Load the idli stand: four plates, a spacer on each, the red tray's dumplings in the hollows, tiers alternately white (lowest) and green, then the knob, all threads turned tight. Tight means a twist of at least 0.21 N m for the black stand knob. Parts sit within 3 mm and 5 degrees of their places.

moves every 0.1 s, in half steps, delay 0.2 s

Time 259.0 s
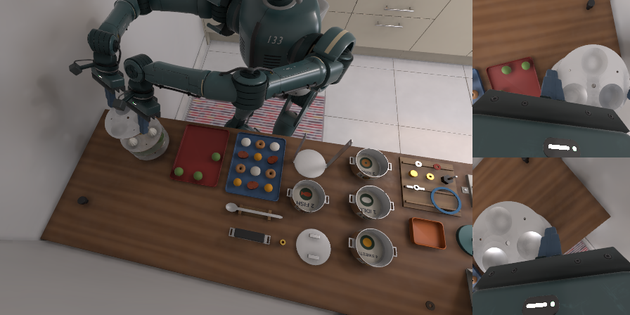C566 R379654370467587463424498565000e404620465 L412653341470587460422502563000e501604342

R512510489
L492504512
hold
hold
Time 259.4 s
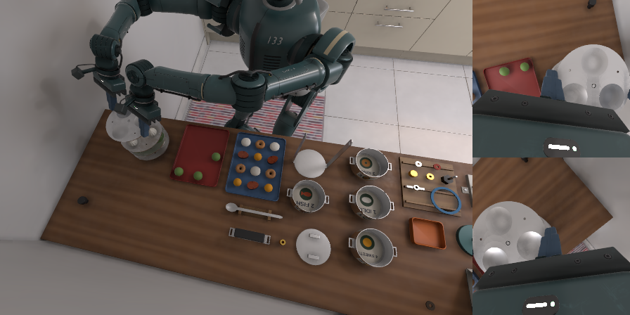C566 R378657370466587463424498565000e404621465 L412656340470587460422502563000e500607342

R514502491 L492502512
R514506491 L492506512
R514510491 L492510512
R511510491 L491510513
R511506491 L491506513
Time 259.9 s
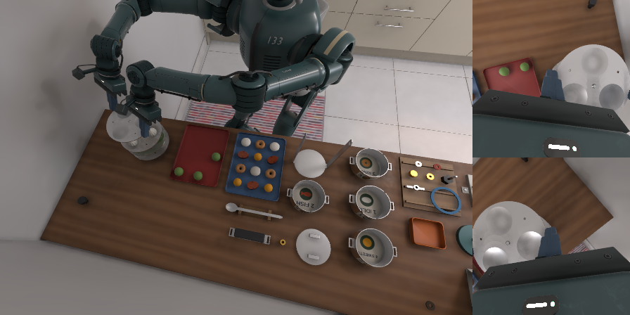C566 R378657370466587463424498565000e404621465 L412657340470587460422502563000e500607342

L494504513
R514500491
L492500512
hold
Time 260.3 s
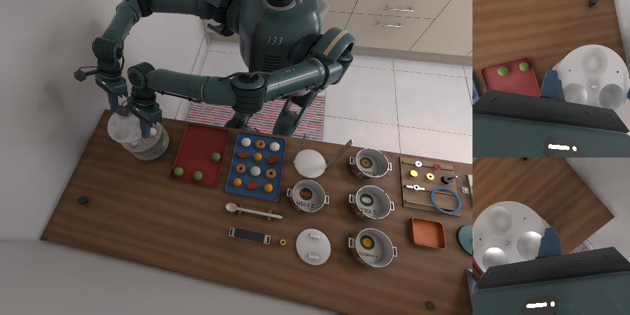C566 R378659370466587463424498565000e404622465 L412658340470587460422502563000e500608342

hold
R512508489 L492510512
R512520489 L492524512
R512532489 L492534512
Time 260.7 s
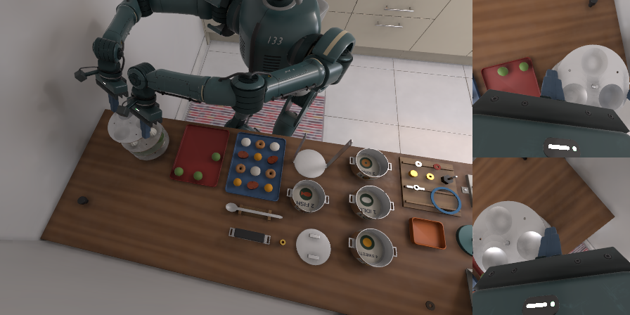C566 R378659370466587463424498565000e404622465 L412658340470587460422502563000e500608342

R512536489 L492538512
R514532491 L492532512
R514524491 L494524510
R507512495 L499512507
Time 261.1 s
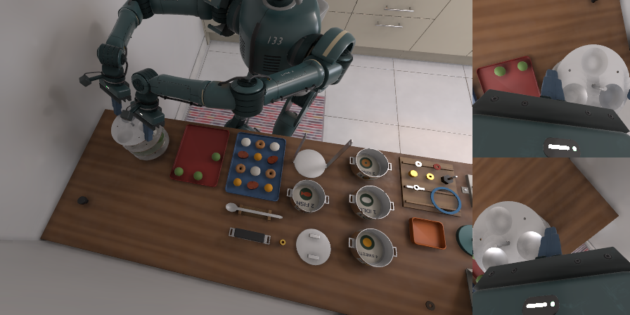C566 R378666370466587463424498565000e404624465 L412665340470587460422502563000e500611341

R500502500 L506504502
R492500506 L511500496
R487496512 L516496488
R487482518 L519480487
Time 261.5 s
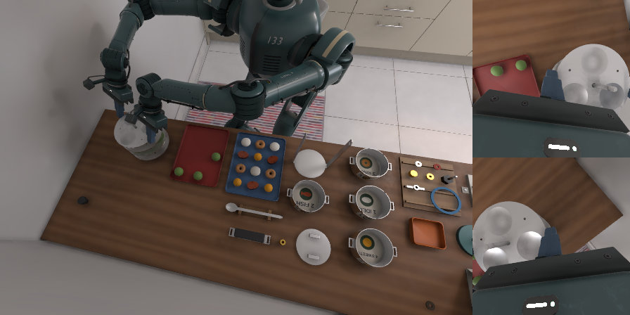C566 R378669370467587462423499564000e404626466 L412668340469587461423501563000e501612340

R493462520 L524462494
R503438527 L537440503
R519422524499502502536 L553428504500498500500
R541426496495510503500 L574444488
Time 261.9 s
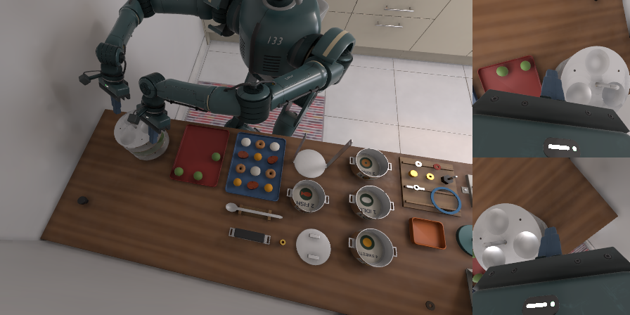C566 R376665373468587462423500564000e404625469 L416664339468587461423500564000e504609336

R561440463493516505500e496474465 L591468466500496500500
R574462437493520508500e494474437 L599486451
R573478431492522509500e497478425 L600494447501496498500
R567492439492520509500 L600496447500496497500
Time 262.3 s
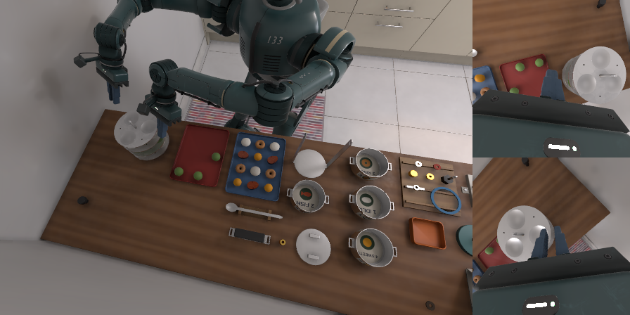C566 R384650373464585461427500568019e404620468 L431652336468586461422500563000e516600326

R556500448493518508500 L598496445500494497500
R552504453495516506500 L598496445e599494459
R551504451495514506500 L601496445500496500500e605496465
R551502451495514506500 L600496447500496500500e607504472
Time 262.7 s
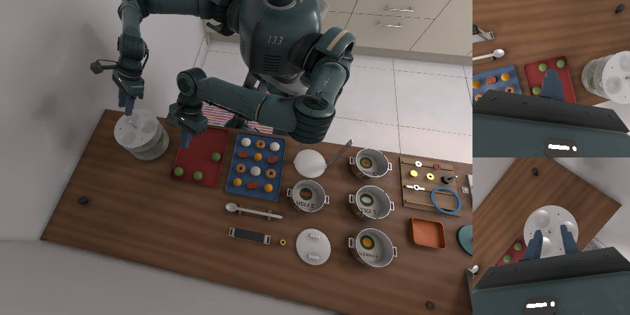C566 R397647360452580463438500578036e404617452 L451651325470586460420500560000e535598314

R552504453495516506500 L599496448501494498500e606510479
R551504454496516507500 L597496447e605516486
R552502453496516507500 L597494447500496500500e610518493
R552502453496514507500 L600496447500496500500
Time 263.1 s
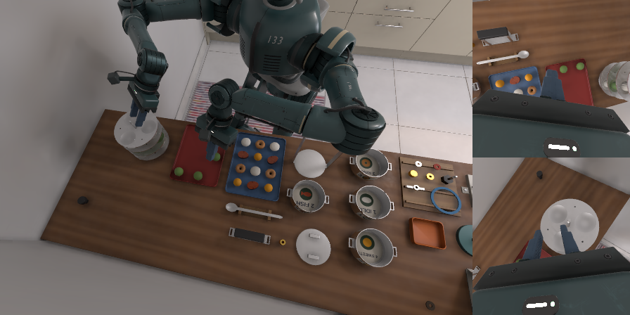C566 R408648350445576465447500585036e407615437 L472650314471586459419500558000e558598308

R548502457496514507500 L599496448500496500500
R530502475 L592494450500496497500
R511502491 L586494453500496497500
R500500500499500502500 L566496465
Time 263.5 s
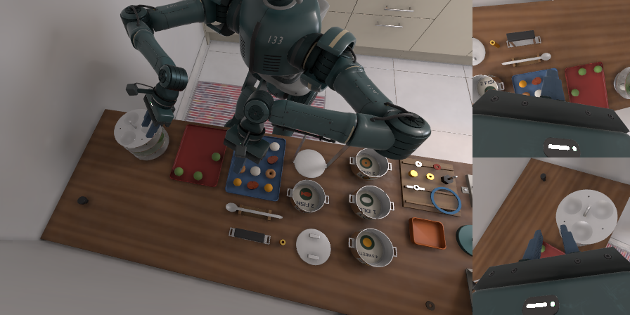C566 R419648340437571470457500590036e414614421 L493649302471586459417499556000e582604307

L544498477500498500500
R500500500 L522500487
hold
hold
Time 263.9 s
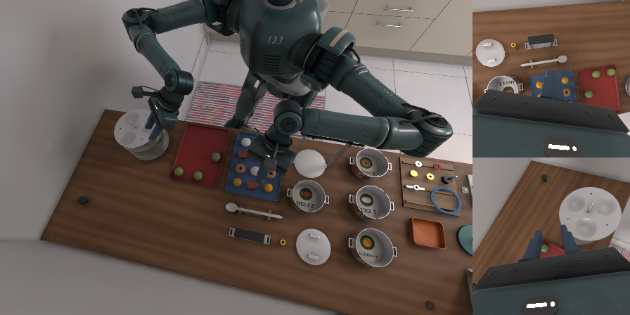C566 R421649339436570470458500591036e415614419 L508648294473587458416500554000e597610311

hold
hold
B501503505
B502509513
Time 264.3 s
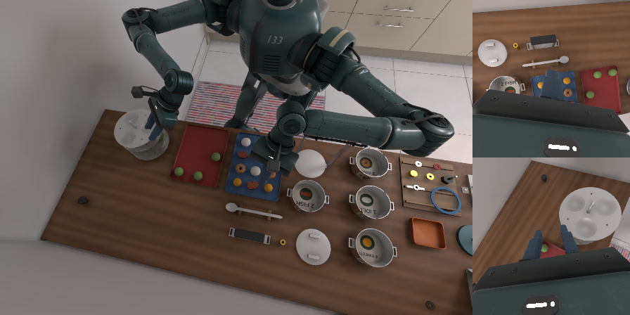C566 R420649339436570470458500591036e415614419 L509648294473587458416500554000e598610311

L501500498 B504515523
B506520532
B508526540
B508530546
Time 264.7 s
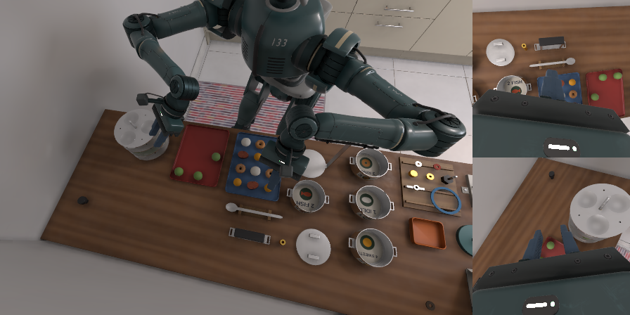C566 R427648330437570467453500589036e417614412 L517648289475587457413500550000e603610310

B509533551
B510535555
B510537557
B510537558
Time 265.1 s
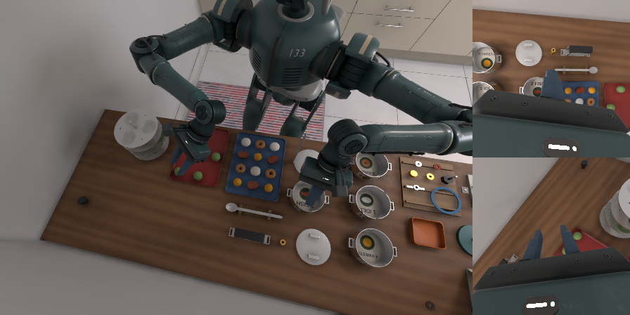C566 R449649305442570458442500581036e427614386 L544648277481587454407500537000e625610310

L502500501 B509536556
B509534554
B508531549
B508527543
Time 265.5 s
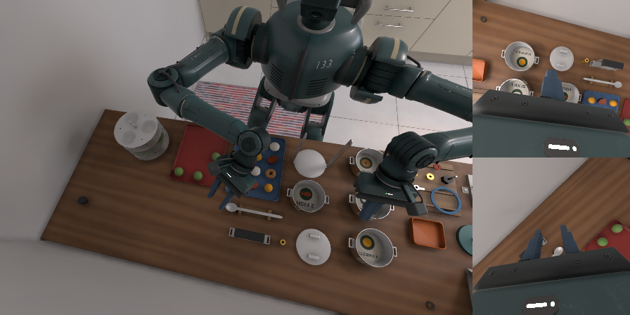C566 R480649279450570450429500570036e445614356 L578648268489587451402500521000e653610314

B507523535
B505517527
B503511518
B502505509
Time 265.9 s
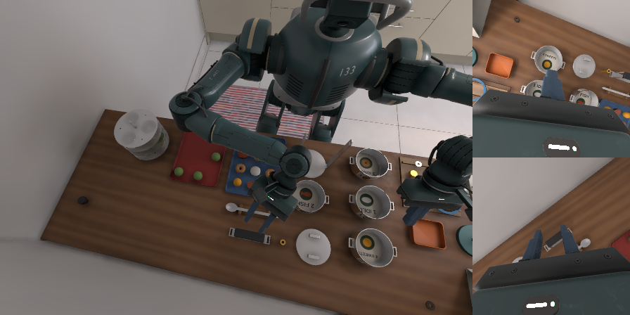C566 R505649265456570444421500561036e461614335 L603648265495587450400500510000e673610320

hold
hold
hold
hold
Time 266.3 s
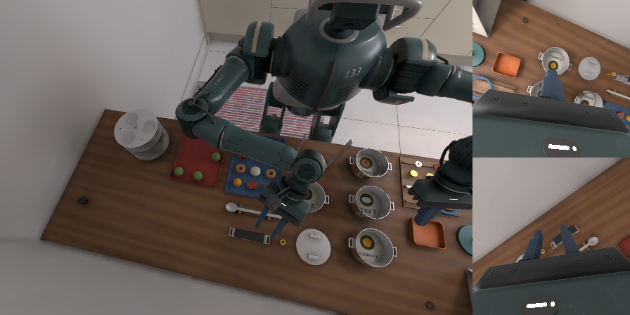C566 R509649262458570443420500559036e466614330 L608648265496587450400500507000e678610323

hold
hold
R507518495500506500500
R515540492500512500500
R526568486500518500500
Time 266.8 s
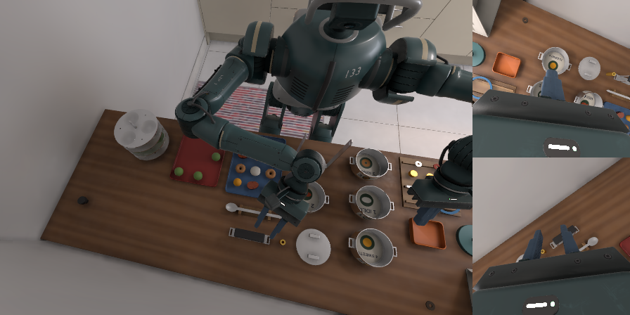C566 R509649262458570443420500560036e466614330 L608648265497587450400500507000e678610322

R534584482500522500500
R538598480500526500500
R538600480500528500500
R538596480500526500500
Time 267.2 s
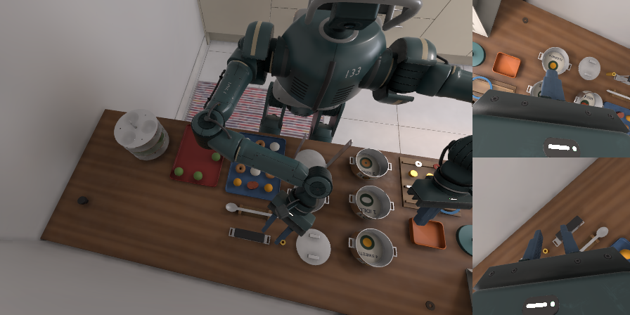C566 R515664259450570450429500570036e475621324 L608648265497587450400500507000e678610322

R536590483500524500500
R529568488500518500500
R519546493500512500500
R510522495500506500500
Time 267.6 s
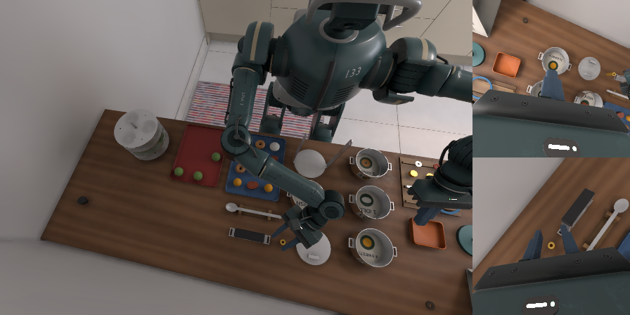C566 R523683255441570460444500583036e491632319 L608648265497587450400500507000e678610322

hold
hold
hold
R503514500
R506530500498500499500
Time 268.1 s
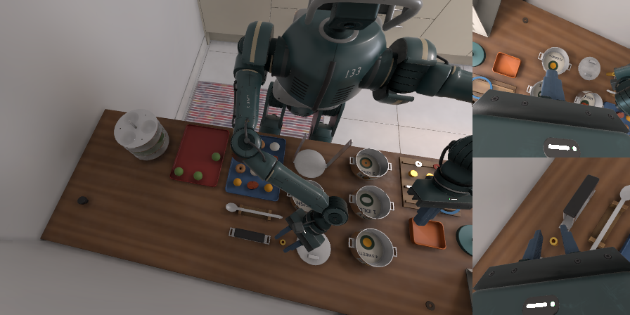C566 R525688254440570462447500585036e498636319 L608648265497587450400500507000e678610322

R506546502
R504552501
R502546501
R503532500
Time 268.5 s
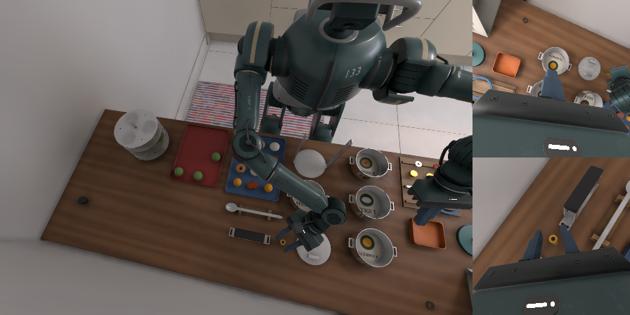C566 R526693254440570462447501585036e499639319 L608648265497587450400500507000e678610322

R502518501501500498500
hold
hold
R500500500500500500476
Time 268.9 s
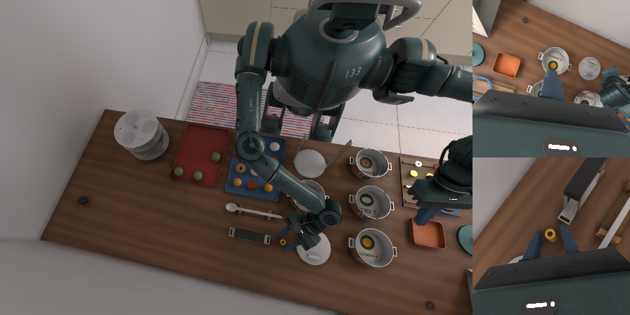C566 R526700254440571462447500585036e501643320 L608648265497587450400500507000e678610322

hold
hold
hold
hold
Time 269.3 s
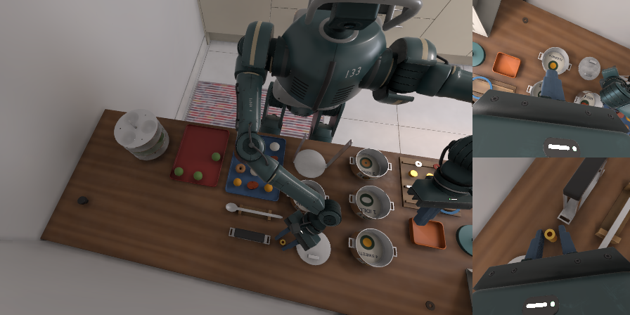C566 R526700254440571462447500585025e500643320 L608648265497587450400500507000e678610322

hold
R500496500500500500493
R500478500500500500504
R497456500
R488430508
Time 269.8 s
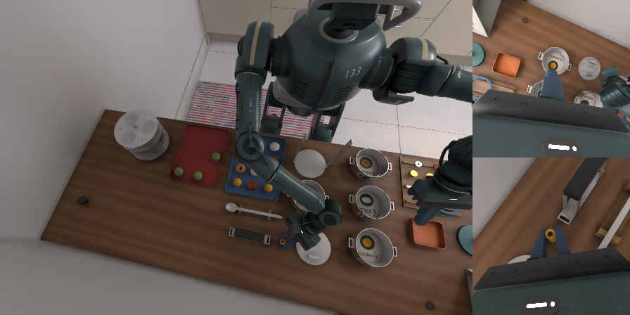C566 R526700255440571462447500585016e500643320 L608648265497587450400500507000e678610322

R474414517
R448416532e427436505
R429432544500502500500e416422511
R418442551e411426523
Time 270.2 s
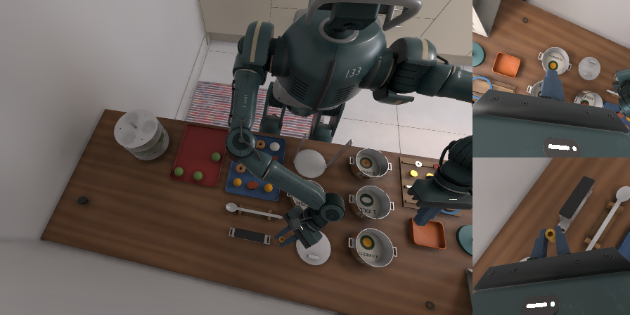C566 R522685257441571462447501585016e494636319 L608648265496587450400500507000e678610322

R417446552e413430533
R416444554e416432541
R417444555e422430549
R414444555e422436559
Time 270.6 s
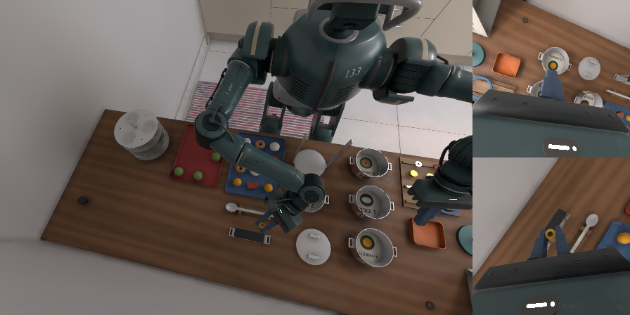C566 R505672268440571462447501585016e476620324 L608648265496587450400500507000e678610322

R416444554e425450564
R416444554500502500500e424464572
R417446552e428474576
R418446551e434482578
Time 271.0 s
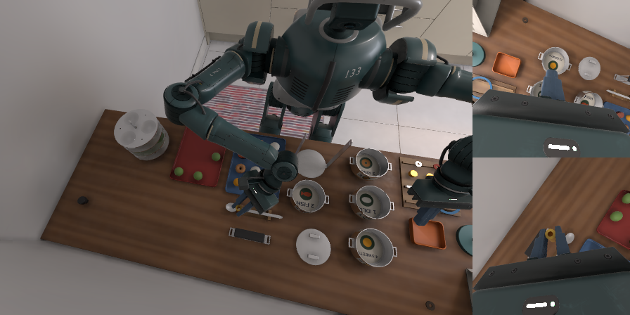C566 R488661279440571462447501585016e459608336 L608648265496587450400500507000e678610322

R425450546e444486576
R441460536
R462474525
R481488513
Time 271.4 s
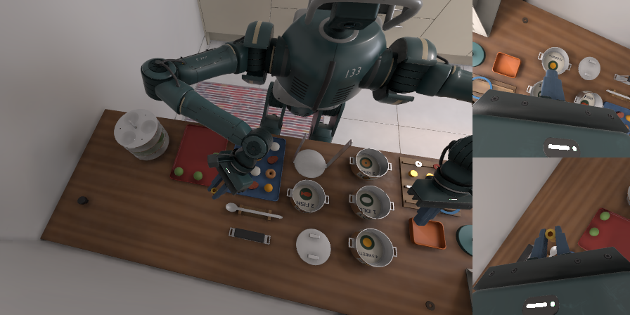C566 R472650289440571463448501585016e445603353 L608648265496587450400500507000e678610322

R495496503
hold
hold
hold
hold
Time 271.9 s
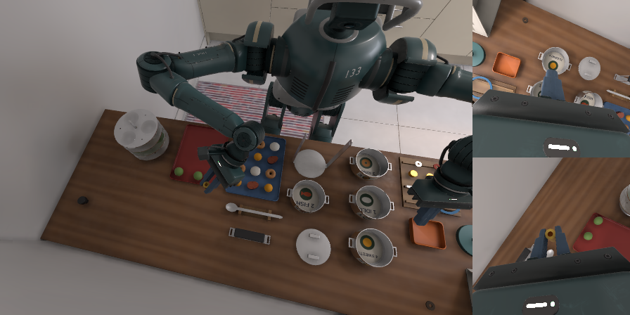C566 R468647292440571463448500585016e441603358 L608648265497587450400500507000e678610322

B499497498
B497492495
R497500500 B494486491
B492481487
B490477483
B488473481
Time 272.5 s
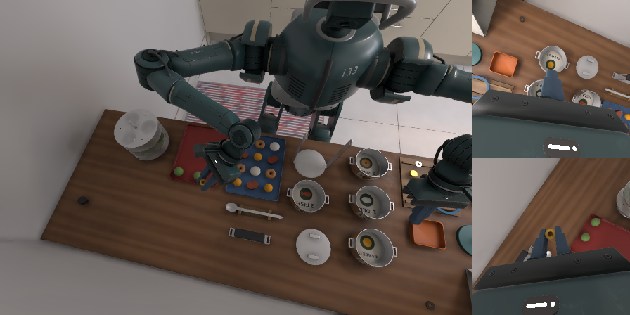C566 R464647295439571464449500586016e438603362 L604648266496587450400500508000e675610323

B486469478
B485466477
B485465475
B484463474
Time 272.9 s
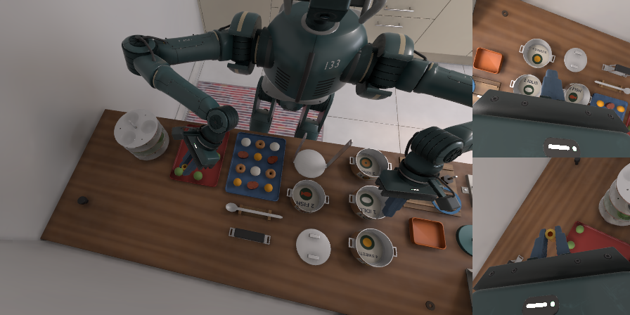C566 R449647308437571467454500589016e427603377 L587648272493587451401500514000e661610324

B484463474
B484464475
B484465476
B485467477
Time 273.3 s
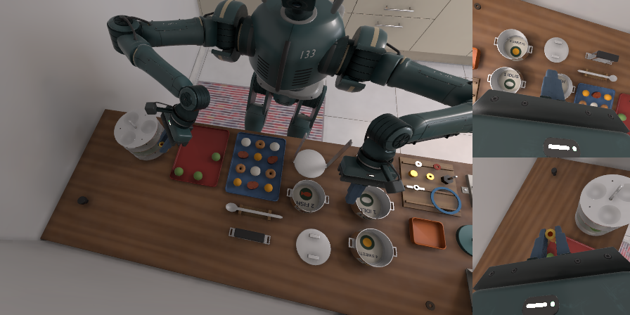C566 R430647328435571472461501592016e413603397 L565648281489587451402500521000e642610328

B487470479
B489474481
B491478484
B493483488
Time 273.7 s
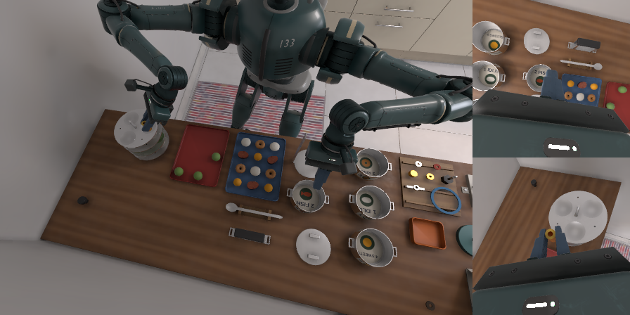C566 R413647347434571476467501594016e402603417 L545648291486587452404500528000e625610332

B495489493
B497494496
hold
hold
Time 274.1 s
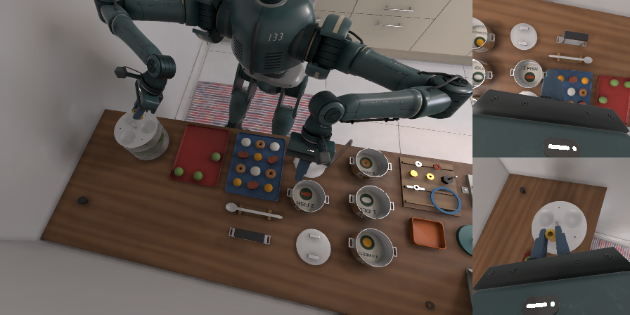C566 R405647357433571479471501596016e396603428 L534648297484587452405500531000e617610335

R498500499
R481502497
R463504494
R448508492
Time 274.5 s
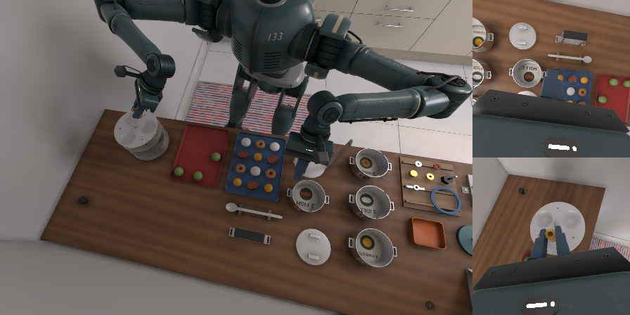C566 R405647358432571479471500596016e396603429 L534648297484587453405500532000e616610335

R448510492
R466514494
R484518497
hold
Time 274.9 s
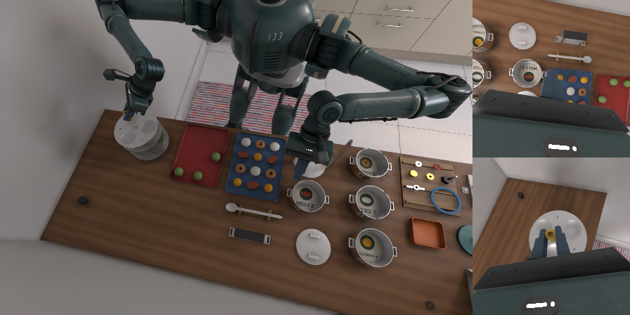C566 R396649356433571479471500596016e394605433 L534648297484587453405500532000e616610335

R500504500
hold
hold
R500504500
R500508500
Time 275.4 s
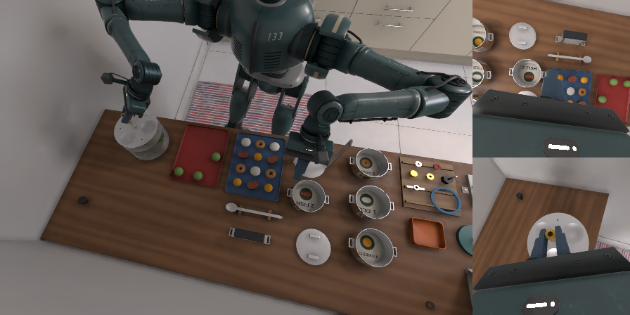C566 R394651356433571479471500596016e394607433 L534648297484587453405500532000e616610335

R502510501
R502508501
R500506500
R500506500
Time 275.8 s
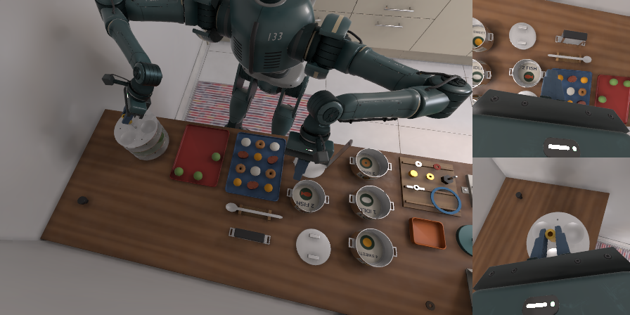C566 R394653356433571479471500596016e394607433 L534648297484587453405500532000e616610335

hold
hold
hold
R500510500
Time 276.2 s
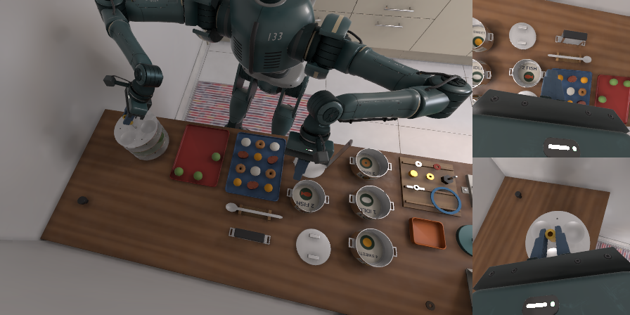C566 R394654356433571479471500596016e393608433 L534648297484587453405500532000e616610335

R500522500
R500532500
R500532500
R500530500
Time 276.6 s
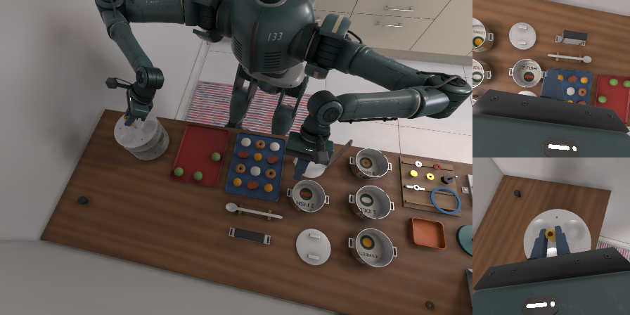C566 R394657356433571479471500596016e393609433 L534648297484587453405500532000e616610335

R500522500500500500519
R500512500e502500494
Re501494498
hold
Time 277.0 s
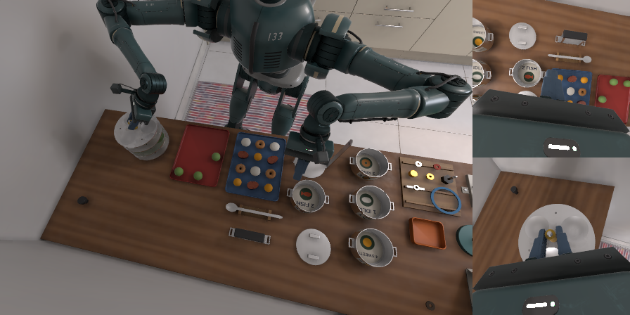C566 R394663356433571479471500596024e393611432 L534648297484587453405500532000e616610335

R504498501
R514490505
R530474508
R549454514
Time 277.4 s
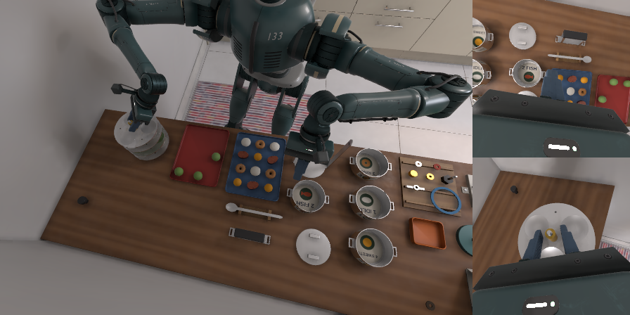C566 R394662356433571479471501596035e393611432 L534648297484587453405500532000e616610335

R560442510500500500506
R561470482502500494500
R557508447503500487500
R556530421506500481500e534502416
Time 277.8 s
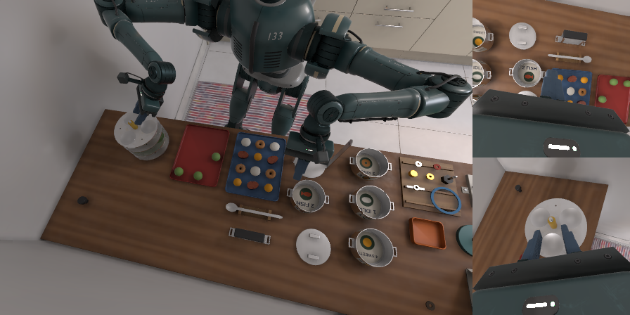C566 R405653358433571479471501596041e394607430 L534648297484587453405500532000e616610335

R555534413506500481500e541504414
R550544419506500484500
R543562426505500486500
R536580438503500487500
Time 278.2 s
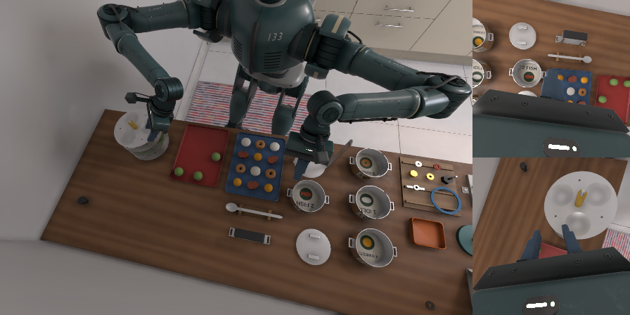C566 R416659342442580482471500596041e401606413 L534648297484587453405500532000e616610335

R529592448502500489500
R524592457501500493500
R520586465500500494500
R514568475500498494500
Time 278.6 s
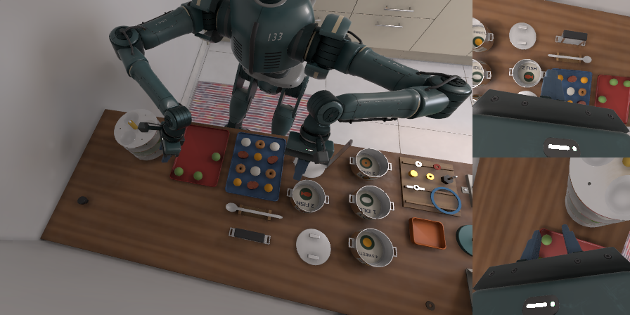C566 R424676329449585485472500596041e408614400 L534648297484587453405500532000e616610335

R509546484
R504522493500500497500
hold
R498498499500500500500
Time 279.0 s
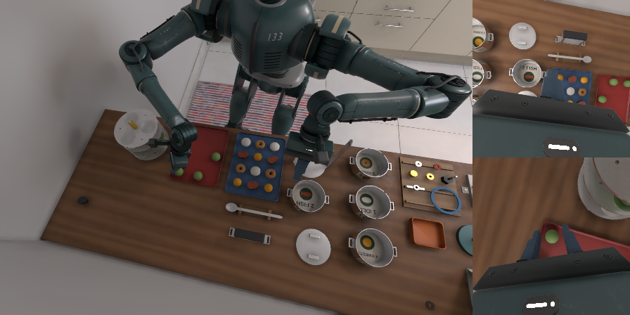C566 R427689324452586485471500596041e412623394 L534648297484587453405500532000e616610335

R500498500
R501502498
R504512498
R505526497
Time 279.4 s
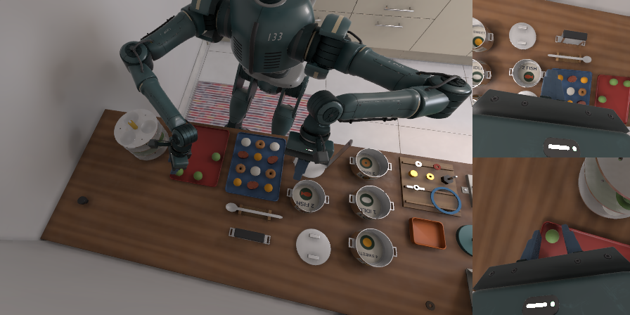C566 R427689324452587485472500596041e413623394 L534648297484587453405500532000e616610335

R507540495
R507550495502500501500
R503544497
R501532498500498500490
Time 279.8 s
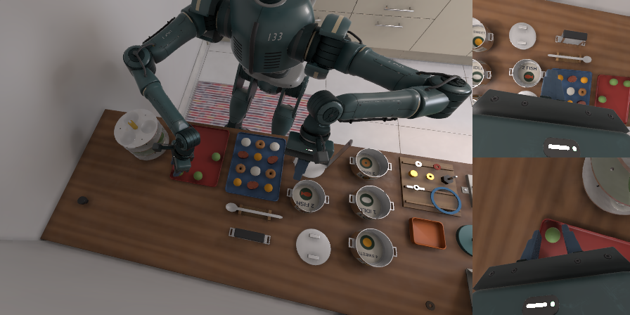C566 R428695323452587486472500596041e414626392 L534648297484587453405500532000e616610335

R500514500e503502497
R499506502500500500500e501496498
hold
R500498500
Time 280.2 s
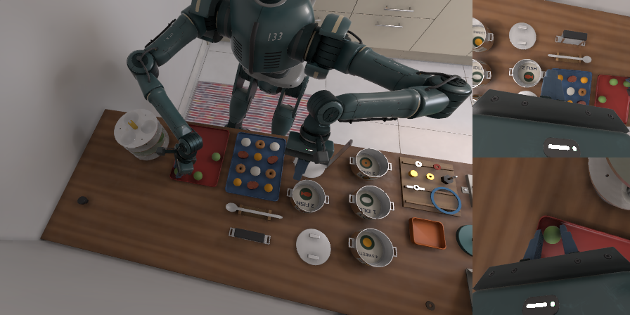C566 R428701323452586485471500596034e415629391 L534648297484587453405500532000e616610335

R500480500500500500497
R499458502500502500500
R492428503500510500500
R485410508500518500500
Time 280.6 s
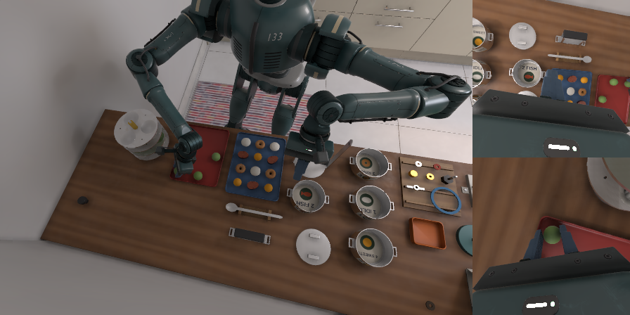C566 R428698323452586486471500596033e415628391 L534648297484587453405500532000e616610335

R473408513500534500500
R460414518500548500500
R456418520501554498500
R457420521501556498500
